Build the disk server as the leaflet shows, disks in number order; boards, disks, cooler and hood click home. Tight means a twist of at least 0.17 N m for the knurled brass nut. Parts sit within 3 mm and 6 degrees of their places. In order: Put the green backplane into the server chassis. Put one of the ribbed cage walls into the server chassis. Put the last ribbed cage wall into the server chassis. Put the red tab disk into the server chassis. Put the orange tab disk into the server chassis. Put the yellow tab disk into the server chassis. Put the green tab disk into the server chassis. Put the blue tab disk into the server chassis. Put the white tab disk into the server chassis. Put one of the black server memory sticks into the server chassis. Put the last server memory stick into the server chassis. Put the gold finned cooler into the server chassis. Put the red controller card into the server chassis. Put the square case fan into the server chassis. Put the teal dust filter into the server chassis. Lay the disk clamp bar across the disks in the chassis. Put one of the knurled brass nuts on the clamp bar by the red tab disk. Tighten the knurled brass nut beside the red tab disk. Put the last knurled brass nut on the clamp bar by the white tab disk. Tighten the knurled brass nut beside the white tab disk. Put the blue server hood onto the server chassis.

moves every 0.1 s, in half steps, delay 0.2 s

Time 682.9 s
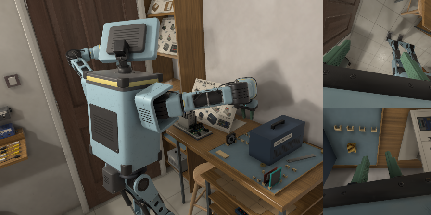C523 R618676572518597518431500572035e574603497 L424621665501600500572499430110e352567638

R558526463503528495500e501510502
R539528477503522495500
R523538487501512498500
R511544493
R504528499
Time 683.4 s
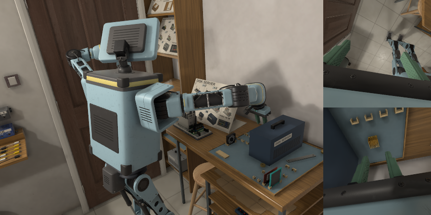C523 R632684564525596515449500586035e574608497 L424621665501600500572499430110e352567638

hold
hold
hold
R500520500
R502540501
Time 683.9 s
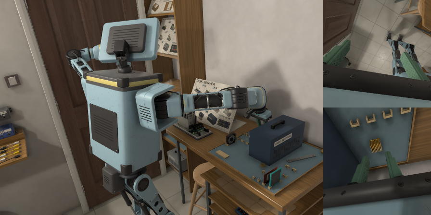C523 R633687563525596515449500586035e574609498 L424621665501600500572499430110e352567638

R502548501499500498500
R502542501
R500532500
R498520501
R499508498
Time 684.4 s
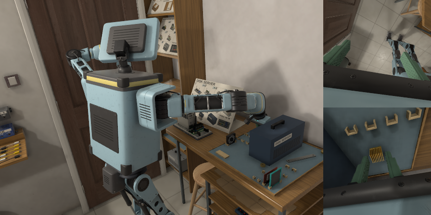C523 R633698564526595515449501586035e574615502 L424621665501600500572499430110e352567638

hold
R500500500500500500465
R500500500
hold
hold
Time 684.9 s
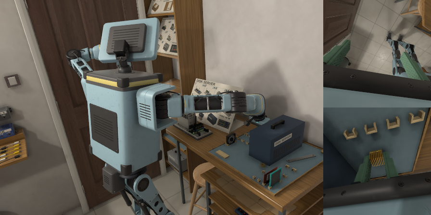C523 R633699564526595515449501586025e573616502 L424621665501600500572499430110e352567638

R500498500
R500490500
R500480500
R500470500
R500462500
R500460500
